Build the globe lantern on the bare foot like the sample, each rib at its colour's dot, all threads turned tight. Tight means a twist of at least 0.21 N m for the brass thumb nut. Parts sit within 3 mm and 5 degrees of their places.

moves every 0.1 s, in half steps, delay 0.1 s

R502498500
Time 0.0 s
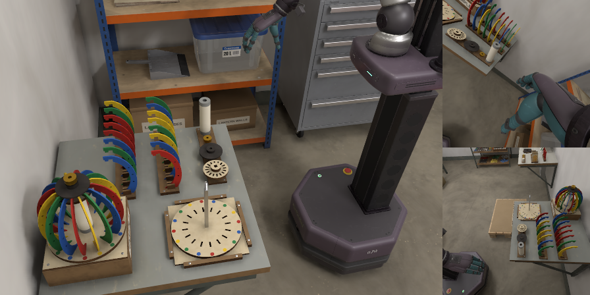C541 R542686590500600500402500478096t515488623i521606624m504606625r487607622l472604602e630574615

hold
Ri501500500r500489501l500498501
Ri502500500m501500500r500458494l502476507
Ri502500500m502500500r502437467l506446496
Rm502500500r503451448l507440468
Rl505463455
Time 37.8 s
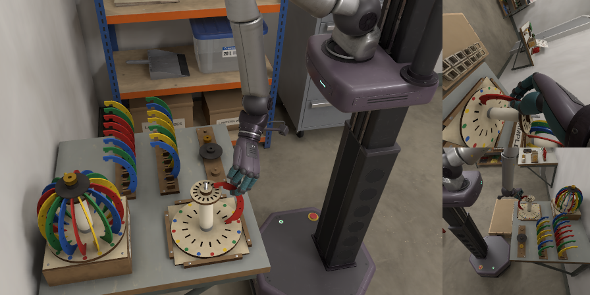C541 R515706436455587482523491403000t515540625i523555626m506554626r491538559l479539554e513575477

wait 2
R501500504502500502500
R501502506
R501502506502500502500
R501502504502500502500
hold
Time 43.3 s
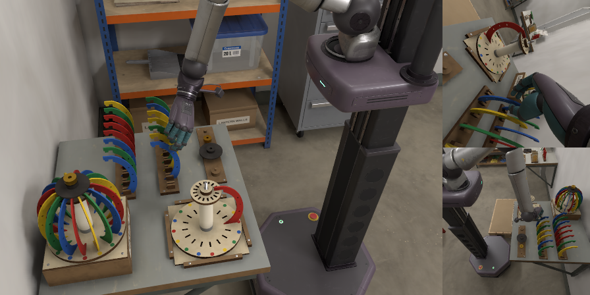C541 R470707482452586484522494403017t515531624i524562626m507563625r490540566l479539560e508578505

R491518495t500503500i500494499m500495500
Rt500503500i500495500m500495500
Rt500503500i500496500m500495500
Rt500503500i500496500m500495500
Rt500502500
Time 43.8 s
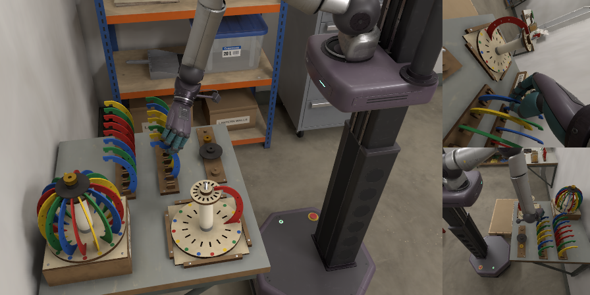C541 R468711480453586484522494403003t515536624i524554625m507554625r490540566l479539560e507582505

Rt500504499i499498499m499499499
Rt501509497i499497498m499497498r500500497l500500498
Rt501513495i498495498m499496497l501500497
Rr500500497
Ri498493497m500494497r500500497l501501497
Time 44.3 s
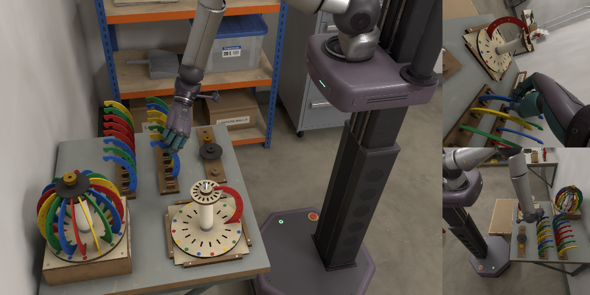C541 R468711480453586484522494403000t515538624i524552625m506552625r490540563l479539558e507582505

Ri499493497r500499498
Rr500498499
Ri499494498r500498499
Rt501512496r500499498
Rr500499498
hold
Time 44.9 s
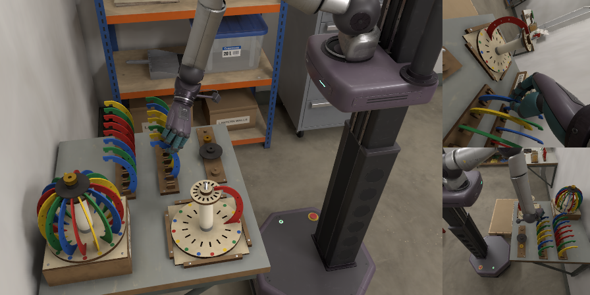C541 R468711480453586484522494403000t515537624i524552625m507552625r490538560l479540555e507582505

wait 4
R502490500
R502480500
R502464500
R502452500
R502442500
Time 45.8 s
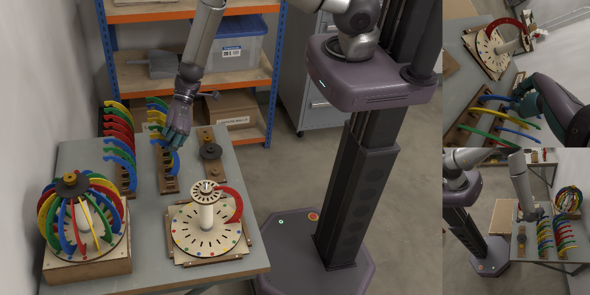C541 R468708480452586484522494403000t515537624i524552625m507552625r491538559l479540555e508580505

R504434499
R521432483500502500500
R542432464500506500500
R570430438500510500500
R591426421500516500500
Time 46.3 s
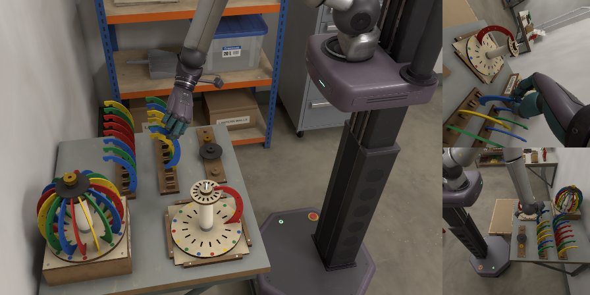C541 R470694478452586484521494402000t515537624i524552625m507552625r491538559l479540555e514567502

R603420407500520500500
R608420403500524498500
R610420402500526498500
R610420402500526498500
R610420402500526500500
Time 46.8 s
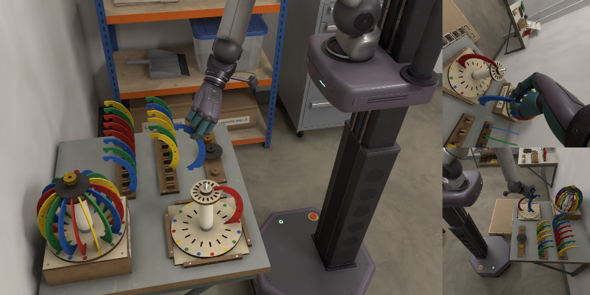C541 R491678459451587492506494400000t515537624i524552625m507552625r491538559l479540555e530547493

R610422404498526500500
R612430402498524500500
R608448401498522498500
R591504411500516498500
R562564427500510498500
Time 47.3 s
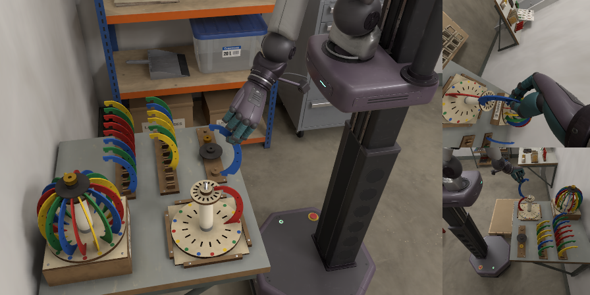C541 R514662437450587500488494401000t515537624i524552625m507552625r491538559l479540555e557533481

R521620457500506500500
R489646482
R471652502e389648390
R468644509
R476618510
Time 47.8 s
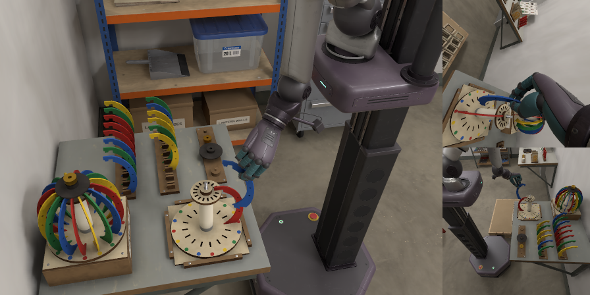C541 R519685427451587503483494402000t515537624i524552625m507552625r491538559l479540555e544552456

R485588508
R491558505
R495536503
R499522504
R500512502
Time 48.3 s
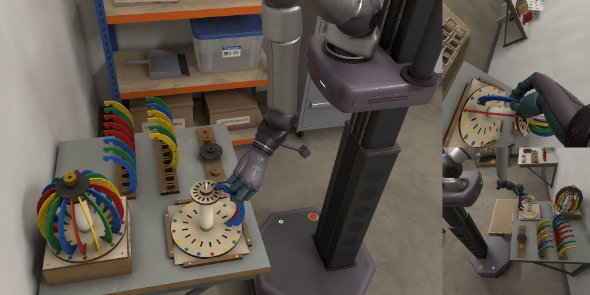C541 R515704428451587503483494402000t515537624i524552625m507552625r491538559l479540555e533572447

R502508502
hold
hold
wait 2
R501500504498500502500
R499502504496500501500
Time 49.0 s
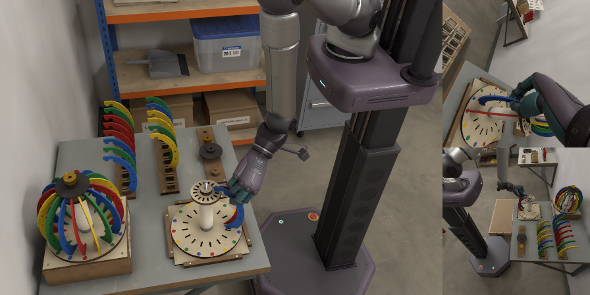C541 R515706428451587503483494402000t515537624i524552625m507552625r491538559l479540555e532574446

hold
R499504504
R502506502
R502506502
R502506502
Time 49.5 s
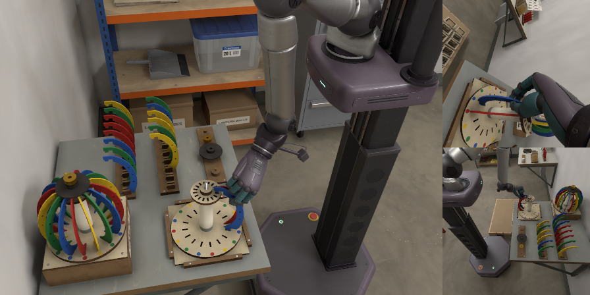C541 R515707428450587501483492402000t515537624i524552625m507552625r491538559l479540555e531576446

R502506502
R502508502
R502510502
R502508502
R502508502
